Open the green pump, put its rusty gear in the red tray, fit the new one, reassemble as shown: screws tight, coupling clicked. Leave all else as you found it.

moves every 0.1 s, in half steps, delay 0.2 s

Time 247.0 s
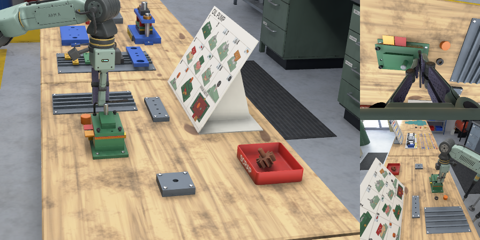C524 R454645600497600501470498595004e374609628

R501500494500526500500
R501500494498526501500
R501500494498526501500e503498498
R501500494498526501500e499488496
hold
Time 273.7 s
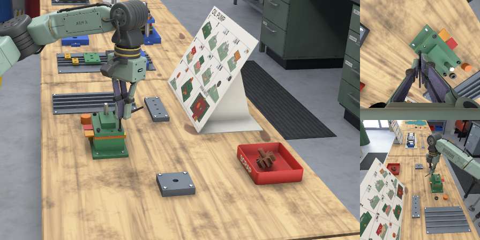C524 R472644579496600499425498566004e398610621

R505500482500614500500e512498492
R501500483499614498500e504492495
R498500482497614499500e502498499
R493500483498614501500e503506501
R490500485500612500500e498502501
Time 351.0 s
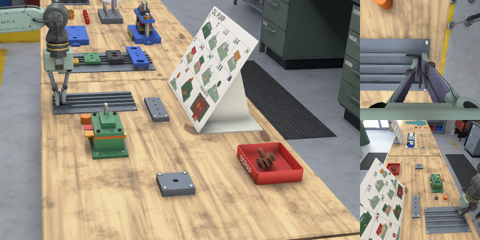C524 R417663645501600497403501477010e329612625

hold
hold
hold
R505480497500502500527
R516460492500506500500
R546454472500510500500
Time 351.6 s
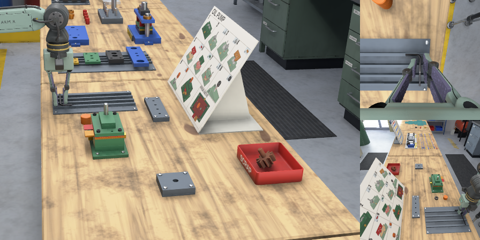C524 R417663645500600497403500477015e330611625

R579460452502514499500e569470507
R597472443503516501500e587472507
R603480439503516501500e597478505
R603488439502516499500e599486504
R594494442502516499500e591492500
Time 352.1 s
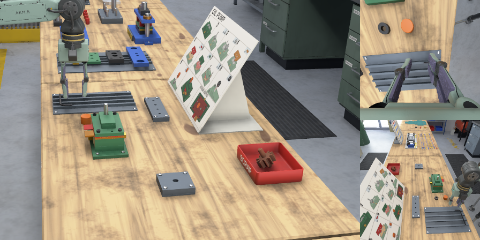C524 R432653636500600498401500487042e343606626

R573502454502516499500
R551508468502514499500
R524508486502508499500
R506506498
R500504500
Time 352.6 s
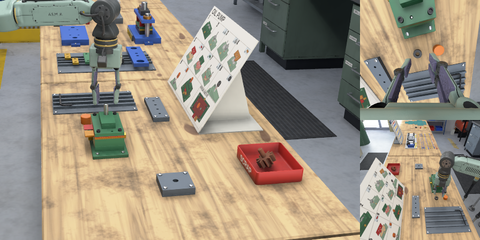C524 R456652623500600500400500503042e367604627

hold
hold
hold
R500526500
R500552500
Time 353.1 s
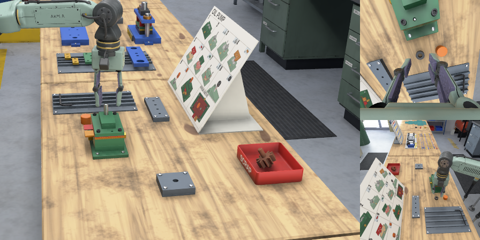C524 R456653622500600500400500503042e367604627

R500558500e497522509
R499550498e497516507
R500530500e499512506
R500512500e499506503
R500504500e500500500
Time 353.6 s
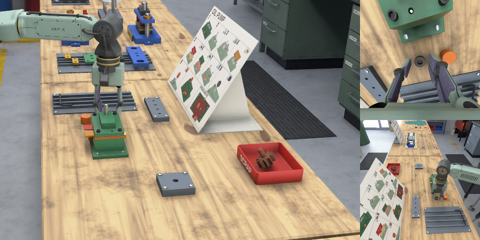C524 R456666622500600500400500503042e366610629

hold
hold
R500500500500500500460
R500500500500500500460
R500500500500500500460
R500500500500500500462
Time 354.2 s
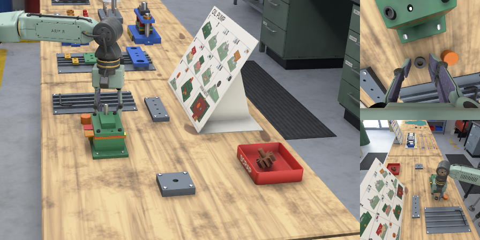C524 R456666622500600500400500503040e366610629

hold
hold
hold
hold
hold
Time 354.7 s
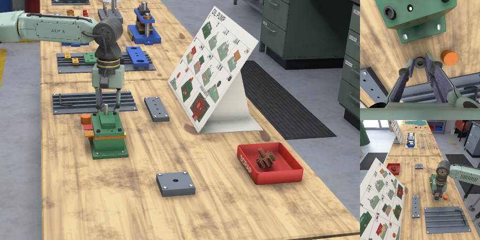C524 R456666622500600500400500503026e366610629

hold
R500478500500502500500
R499452496
R501428476500506500500
R502414453500510500500e518482491
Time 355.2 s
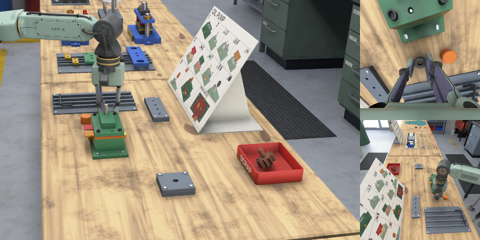C524 R456663622500600500400500504026e366609629

R505414432498510501500e527482489
R505420420498510501500
R506428407500512500500
R504446408500512500500
R504480430499510503500e523480484
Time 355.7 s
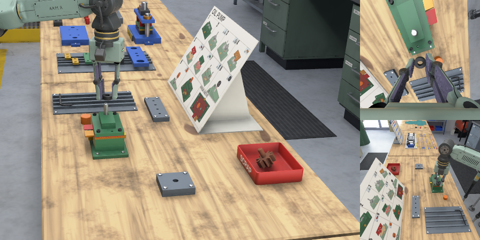C524 R457641606500600500401500513026e370602626

R502508456498510501500
R501516480
hold
R500502500
R500502500
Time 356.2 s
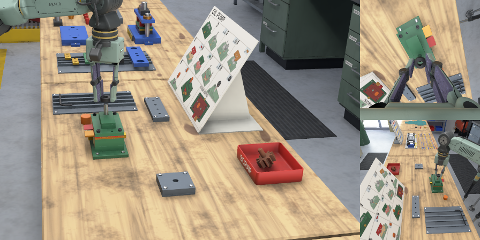C524 R458638592500600500402500521026e376599623

hold
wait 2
R502502499
R501504497
R499508498
R500510500
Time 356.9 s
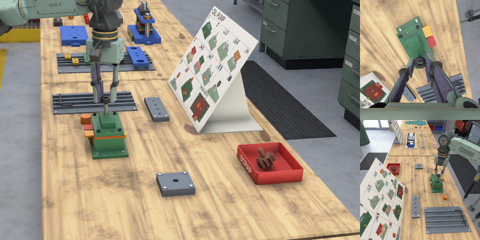C524 R458638592500600500402500520026e376599623

R500512500
R500512500
R500512500
R500510500
R500510500
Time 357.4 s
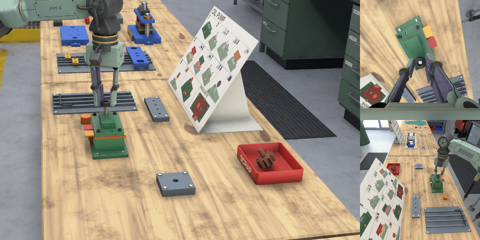C524 R458641592500600500402500520026e376600624

R500510500
R500512500
R500512500
R500510500
R500510500
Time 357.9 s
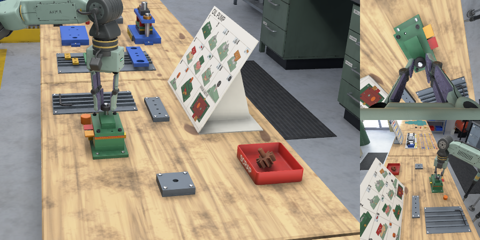C524 R458644592500600500402500520026e376601624

R500512500
R500510500
R500506500
hold
hold
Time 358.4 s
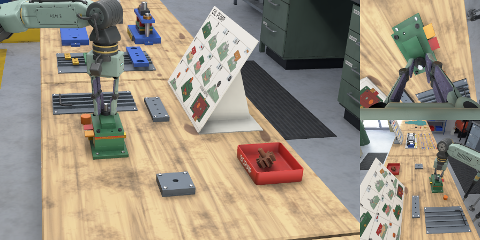C524 R458647592500600500402500520026e376603625

R500500500500500500516
hold
hold
hold
hold
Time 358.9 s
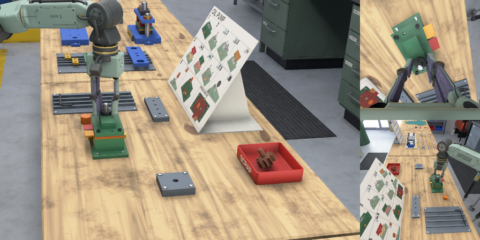C524 R458647592500600500402500520040e376603625

hold
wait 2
R500478500e499484491
R498458504500500500504
R484448523
R471458546
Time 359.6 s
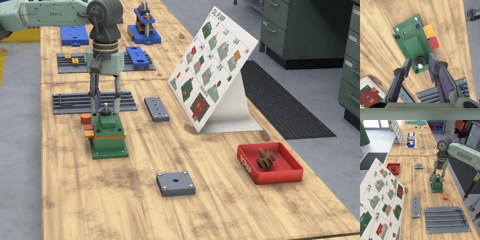C524 R458644592500600500402500521042e375602624

R456492570
R446528584e431528522
R446550584e428536522
R453556574e437538518
R466552554
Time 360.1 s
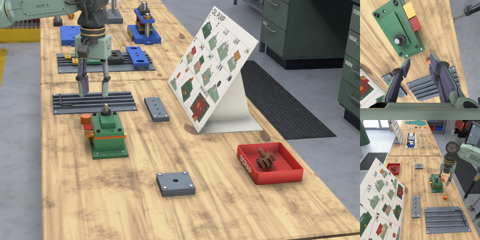C524 R447642609501600500402501520046e363603627

R479540530
R492524513
R498510504
hold
R500500500
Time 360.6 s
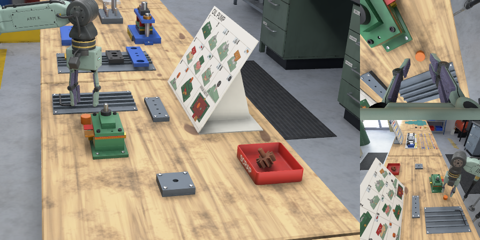C524 R440652619500600500402500521046e352611630

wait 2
R501526502
R499552503
R499558503
R500550500e496518505
R500532500
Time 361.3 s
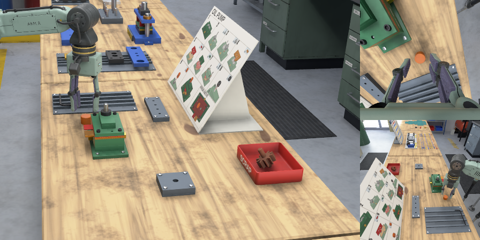C524 R440658619500600500402500521046e352614631

R500514500
hold
hold
R500498500500500500460
R500500500500500500460
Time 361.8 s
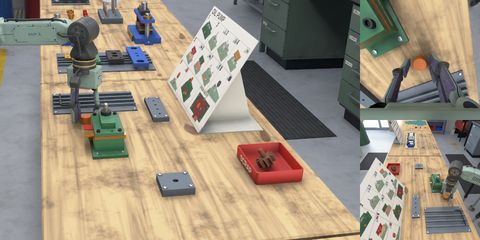C524 R440666619500600500402500520046e351617632

R500500500500500500460
R500500500500500500460
hold
hold
hold
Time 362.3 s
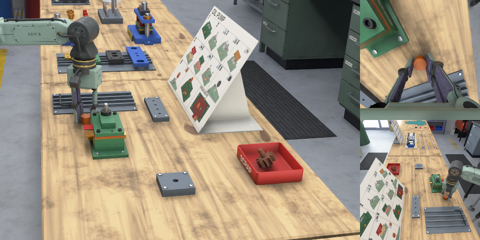C524 R440666619500600500402500520029e351617632

hold
hold
hold
R501478497
R503452493
R515428476
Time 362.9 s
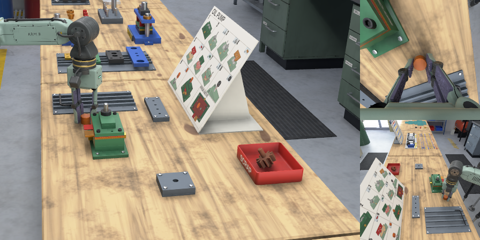C524 R440666619500600500402500520028e351617632

R529416457e544448483
R541414439e558442478
R548420427e567446475
R552432420e570452472
R549450422e568460472
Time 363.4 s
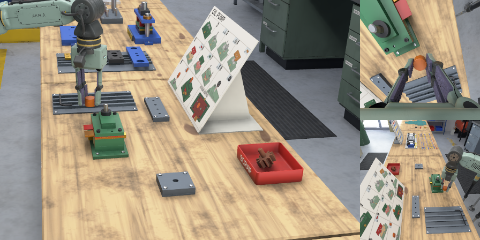C524 R446647611500600500402500520028e360607628

R540478437
R527504458
R514512481
R504508495
R498504501
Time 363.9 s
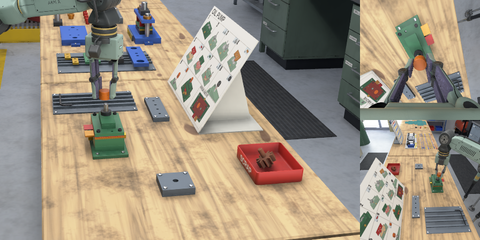C524 R458636593500600500402500520028e376598623

hold
hold
hold
R500502500
R500506500
R500510500
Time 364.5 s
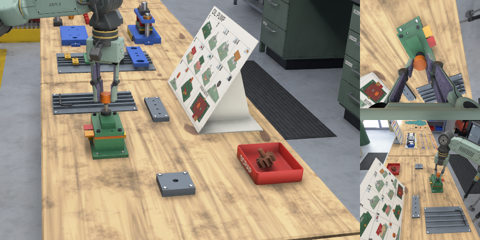C524 R458638592500600500402500520028e376599623

R500512500
R500512500
R500512500
R500512500
R500516500
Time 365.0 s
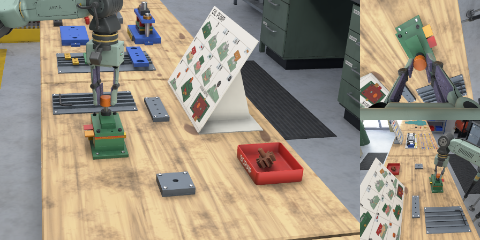C524 R458640592500600500402500520028e376600624

R500516500
R500516500
R500518500
hold
hold
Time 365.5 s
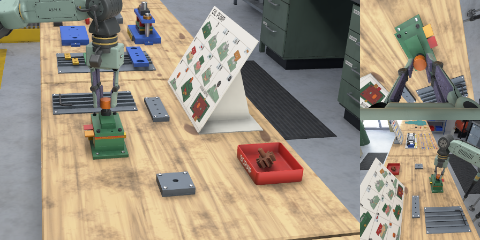C524 R458642592501600500402501520028e376601624

hold
R499502498
R499496498
R500494500
R500494500
hold
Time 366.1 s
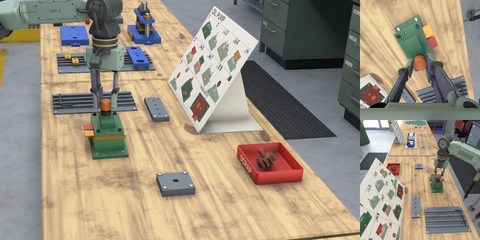C524 R458643592500600500402500520028e376601624

hold
R500500500
hold
hold
hold
R500498500500500500522
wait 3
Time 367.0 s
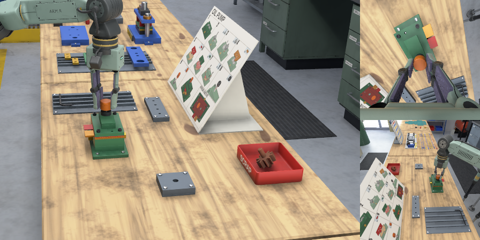C524 R458642592500600500402500520030e376601624

hold
hold
hold
hold
R500470500
R497436499500500500520
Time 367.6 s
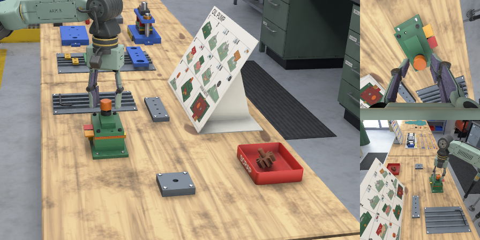C524 R458642592500600500402500520051e376601624

R485408496e496460479
R471398493e488454474
R466416492e482464481
R468448492e483478489
R483478497e489488495
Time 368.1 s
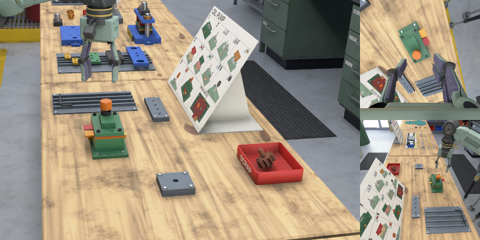C524 R454622591501600500402501520067e375594620

R494496499
R500500500
hold
R500500500
hold
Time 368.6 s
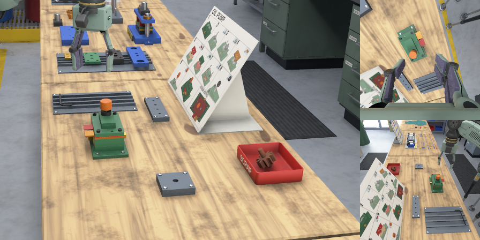C524 R451617590500600500402500520071e372591619

hold
hold
hold
hold
hold
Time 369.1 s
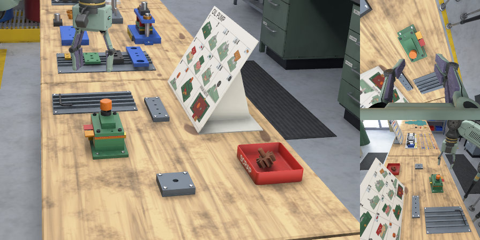C524 R451617590500600500402500520071e372591619

done
